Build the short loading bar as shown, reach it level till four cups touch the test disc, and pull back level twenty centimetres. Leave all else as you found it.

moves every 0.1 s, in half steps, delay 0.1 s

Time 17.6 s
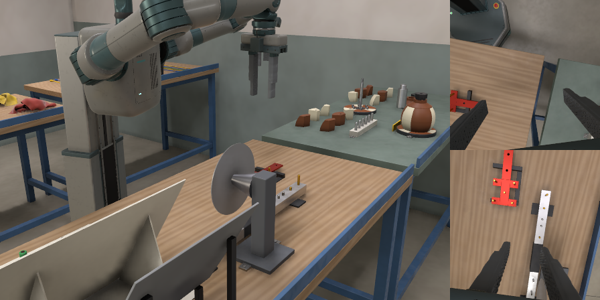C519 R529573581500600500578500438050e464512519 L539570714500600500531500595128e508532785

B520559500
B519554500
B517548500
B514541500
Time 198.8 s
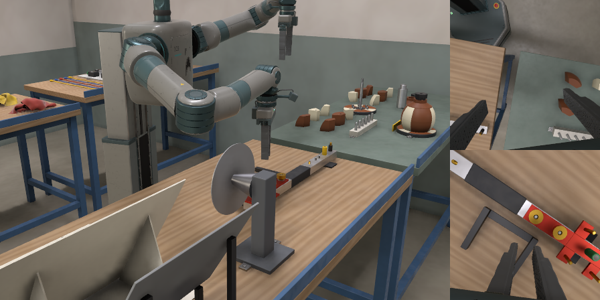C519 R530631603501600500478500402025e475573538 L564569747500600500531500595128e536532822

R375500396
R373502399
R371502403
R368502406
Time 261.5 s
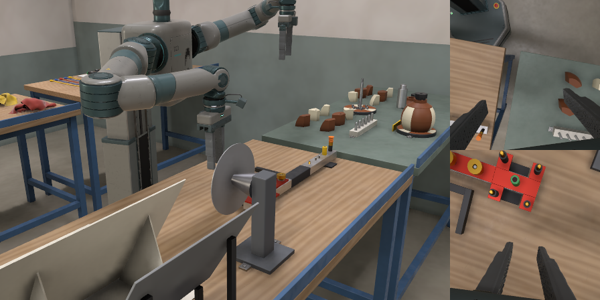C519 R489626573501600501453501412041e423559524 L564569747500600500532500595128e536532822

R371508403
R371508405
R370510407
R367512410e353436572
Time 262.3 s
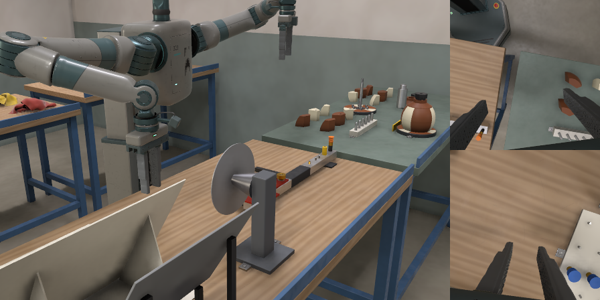C519 R444631540500600501453501412041e366537543 L564569747500600500531500595128e536531821

R366516412e427466570
R379526421e448482553
R401544435e469498532
R431552458e490504510
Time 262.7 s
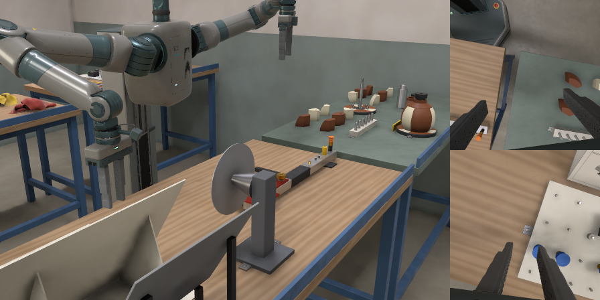C519 R422635526500600501453501412041e353530555 L564569747500600500531500595128e536532821

R462550477e500512497
R484534491
R496518499
hold
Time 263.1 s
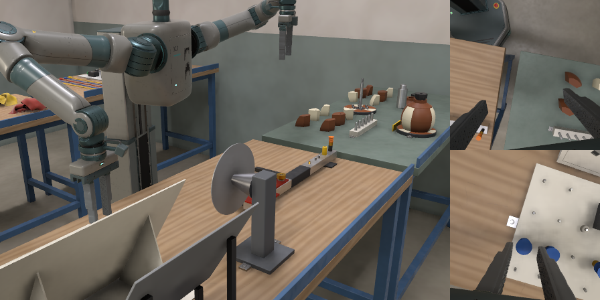C519 R416643522500600500453501412041e351531556 L564569747500600500532500595128e537532821

hold
hold
hold
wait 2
R502498504
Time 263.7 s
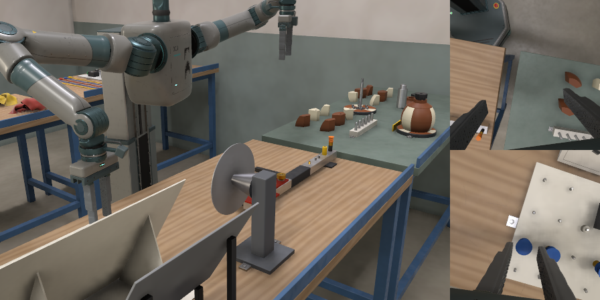C519 R416644522500600500453500412041e352532556 L564569747500600500531500595128e537532821

hold
hold
hold
hold
R497514500
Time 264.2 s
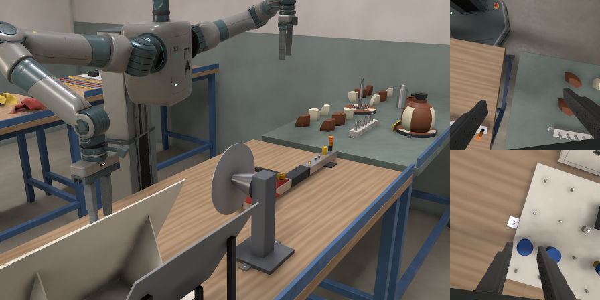C519 R416644522500600500453500412041e352532556 L564569747500600500531500595128e537532821

R496528502
R496540502
R498542503
R496536502
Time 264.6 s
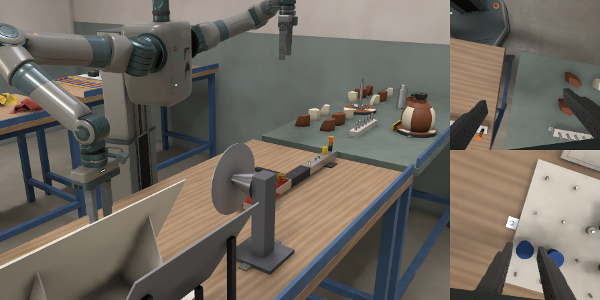C519 R416649522500600500453500412041e353533554 L564569747500600500531500595128e536532821

R498528503
hold
R499506502
hold
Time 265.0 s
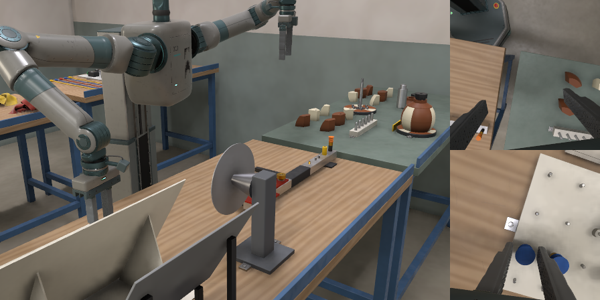C519 R416653522500600500453500412041e355534552 L564569747500600500531500595128e537532821

hold
R499498502500500500460
hold
hold
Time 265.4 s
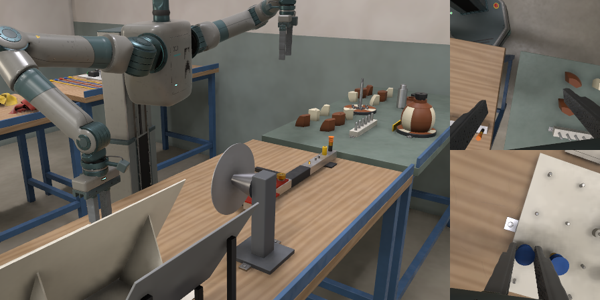C519 R416653522500600500453500412029e355534552 L564569747500600500531500595128e536532821

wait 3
R497482500
R499462502
R499438502e476484525
R500418503e476478529
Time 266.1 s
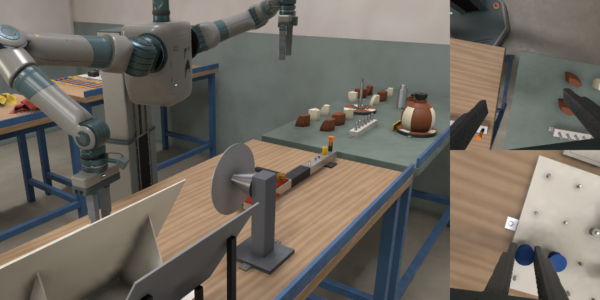C519 R416650522500600500453500412029e354533553 L564569747500600500531500595128e537532821

R505398504e472474534
R514388508e477472530
R548404523
R588432539
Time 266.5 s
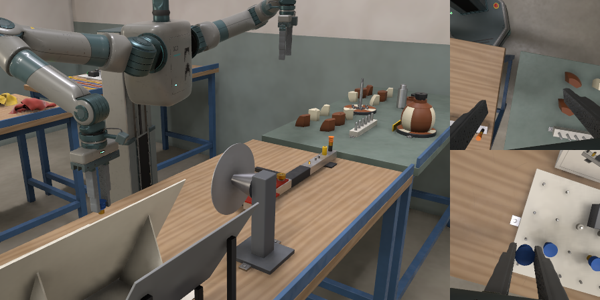C519 R417633523500600500453500412029e350529559 L564569747500600500531500595128e537532821

R620464553
R637484558
R642494561e591546416
R640496563e601554416
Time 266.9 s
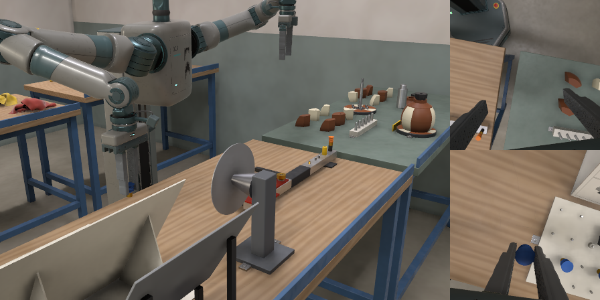C519 R437626531499600500453499412029e358530551 L564569747500600500531500595128e537532821

R639496565e613564417
R639496565
R642496561
R642496561
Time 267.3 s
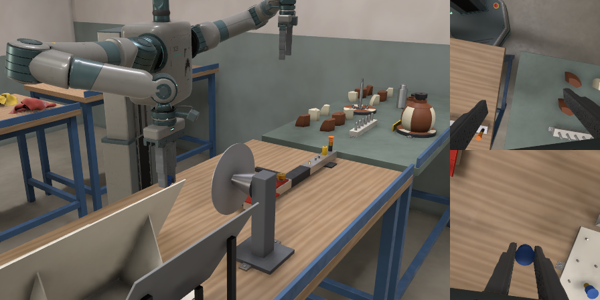C519 R462626542500600500453500412029e376540536 L564569747500600500532500595128e537532821

R642496561
R640496563
R640496563498498499500
R640494563e673558483
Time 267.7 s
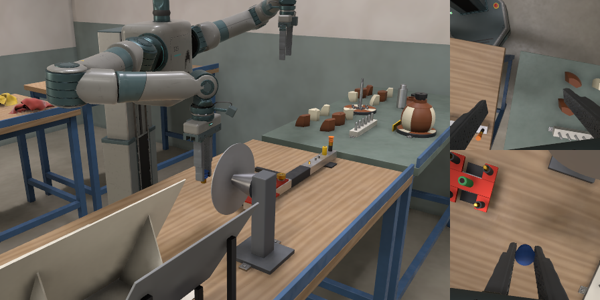C519 R487626552499600500453500412029e403553526 L564569747500600500532500595128e536532821

R640494563e675554497
R642494561e670544507
R639496562e666540519
R636498559
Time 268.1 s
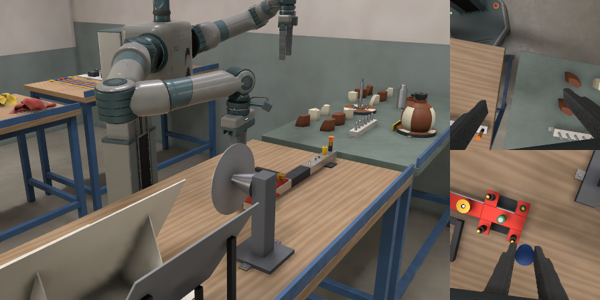C519 R511625562499600500454500411029e432563524 L564569747500600500532500595128e536532821

R618506553
R596518545
R561526528
R531528516
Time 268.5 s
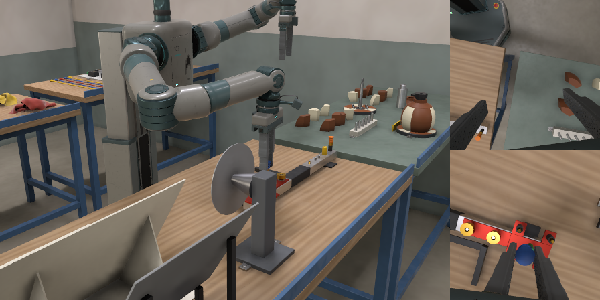C519 R531627571499600500454499411029e456568529 L564569747500600500532500595128e536532821

R509520504
R500510500501498498500
hold
hold
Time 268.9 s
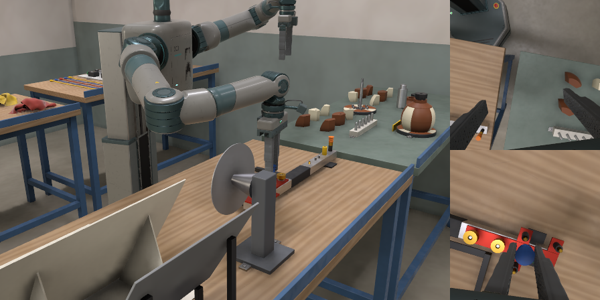C519 R534630572500600500454500411029e460570531 L564569747500600500531500595128e536532822

R499498502
R499500502
R504508498
R508516496
R511522496
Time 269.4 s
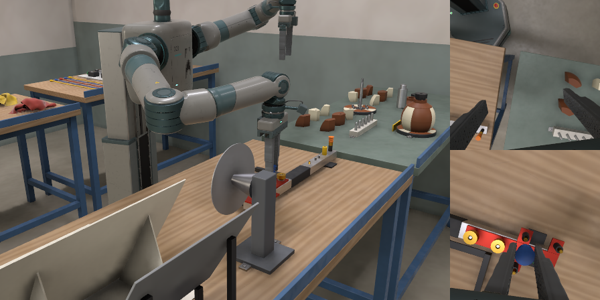C519 R534631572500600500454500411029e460571531 L564569747500600500531500595128e536532822

R508522496
R504522498
R501520498
R498520499
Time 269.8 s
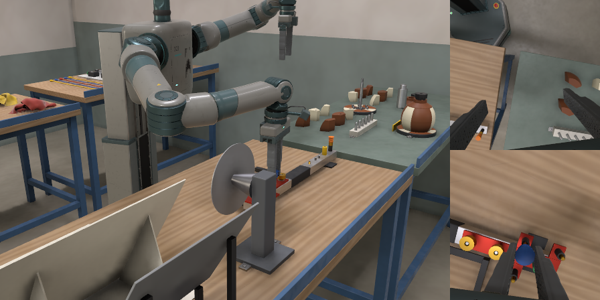C519 R536635571500600500454500411029e461573531 L564569747500600500531500595128e536532822

R497522500
R497522500
R497522500
R498510499
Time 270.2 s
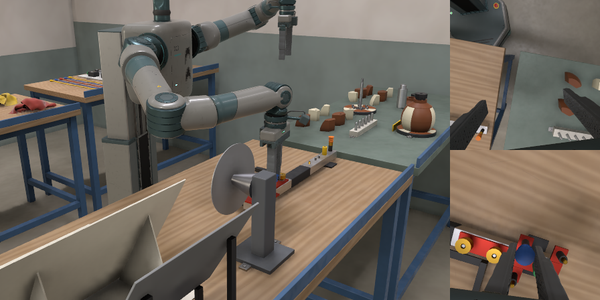C519 R536639571500600500454500411029e461574532 L564569747500600500531500595128e536532822

hold
hold
hold
hold
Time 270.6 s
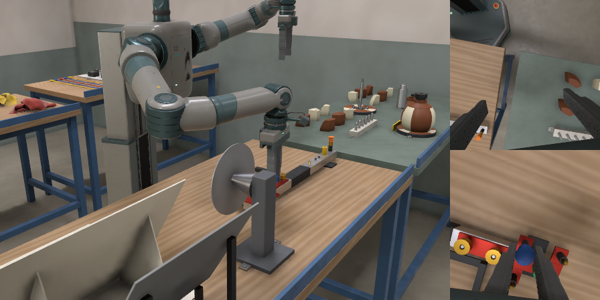C519 R536639571500600500454500411029e461574532 L564569747500600500532500595128e536532821

R499504502
R499502502
R499498502
R499496502
R499494502
hold
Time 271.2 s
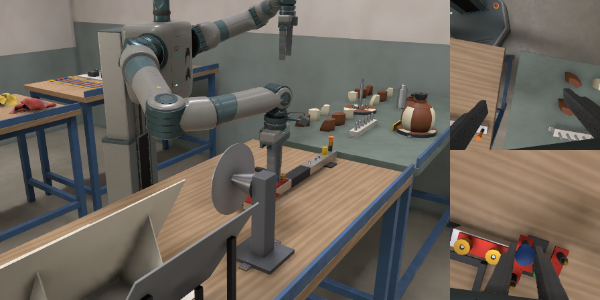C519 R536639571500600500454500411029e461574532 L564569747500600500531500595128e536532821

hold
R499494502500500500522
hold
hold
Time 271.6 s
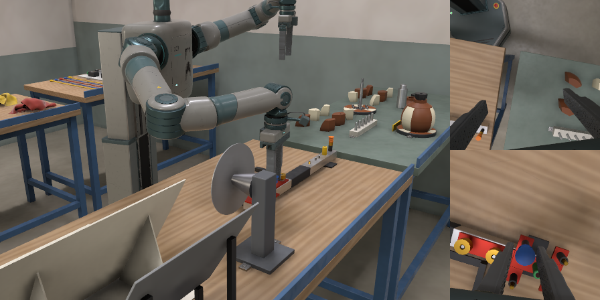C519 R536639571500600500454500411051e461574532 L564569747500600500531500595128e536532822

hold
R498490499
R498474499
R498452499
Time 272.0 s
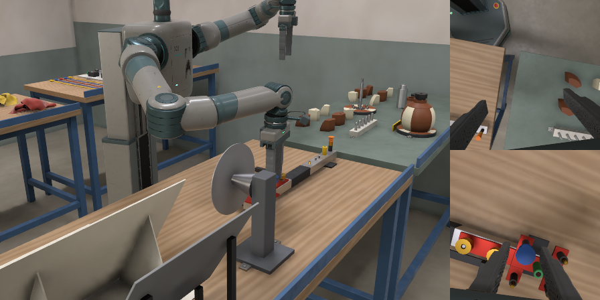C519 R536638571500600500454500411051e461574532 L564569747500600500531500595128e536532822

R496434499
R474430491500502500489
R438440473
R399464454
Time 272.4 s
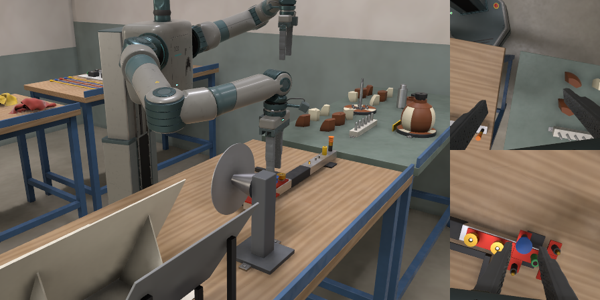C519 R534627570500600500454500411040e460570531 L564569747500600500531500595128e536532822

R372486441
R358504436
R353512432
R353512432
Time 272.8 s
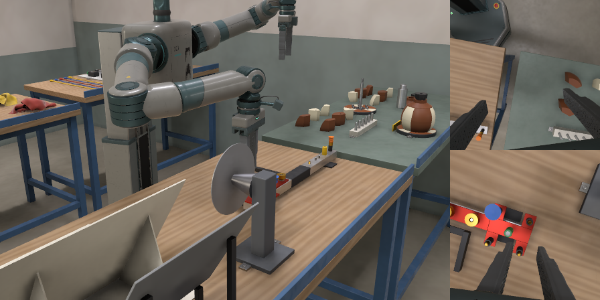C519 R513625561501600500454500411040e439565525 L564569747500600500532500595128e536532822

R355512433
R354510435
R354510435
R352510434
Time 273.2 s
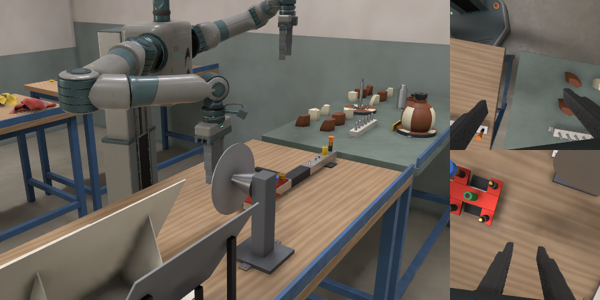C519 R488628549500600500454500411040e410556525 L564569747500600500531500595128e536532822

R353510432e351428548
R354512435499502502500
R354512435
R354512435
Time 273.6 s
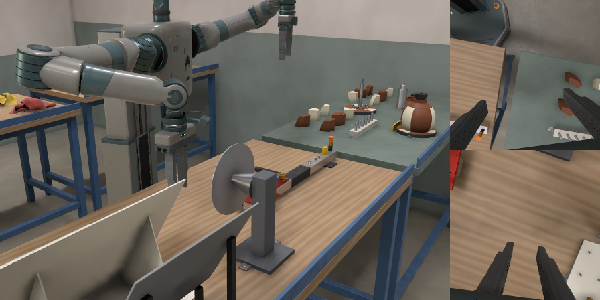C519 R463630537500600500453500412040e383543533 L564569747500600500531500595128e536532821

R352510434
R353510432e409446571
R354510435e417458570
R355512433
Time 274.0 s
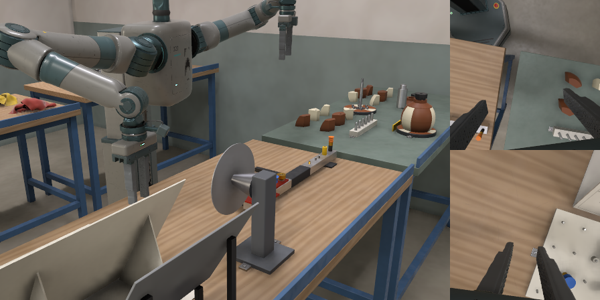C519 R438632526500600500453500412040e365532545 L564569747500600500531500595128e536532821

R355512433
R367522440
R392540454
R428550469e486514509
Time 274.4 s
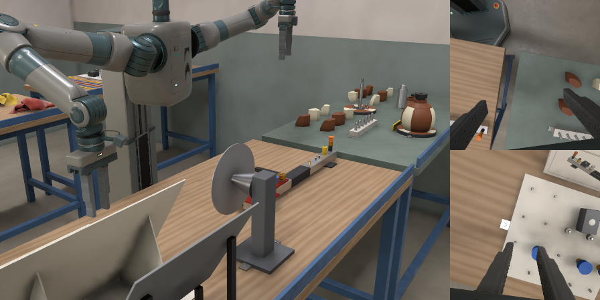C519 R414635515500600500453500412040e353527556 L564569747500600500531500595128e536532821

R460548483
R483534492
R493518500
hold
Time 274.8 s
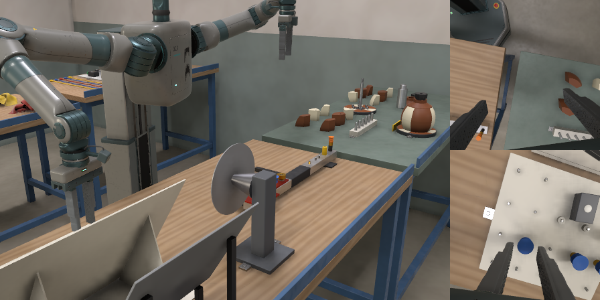C519 R407643511500600500453500412040e352529556 L564569747500600500531500595128e537532821

R499498502500502500500
hold
R499498502
hold
R499506502
